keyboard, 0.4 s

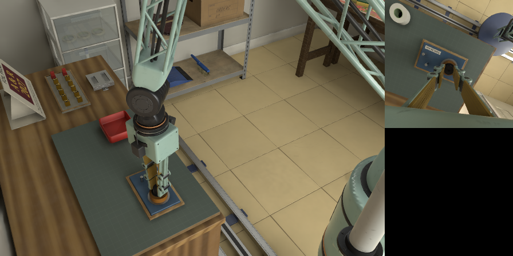R -103 836 683, 0 100 0, 72 0 -69, 28. Camera 921, 0 67 75, 100 0 0

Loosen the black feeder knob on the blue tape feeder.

> f1 q35 x28
